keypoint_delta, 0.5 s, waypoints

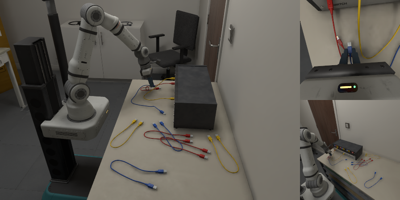R 3 692 1365, 27 96 -4, -11 -1 -99, 12. Base. Camera 745, -1 51 86, 100 1 0

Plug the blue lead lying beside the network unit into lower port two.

R588503497522491487525492511 B500500500
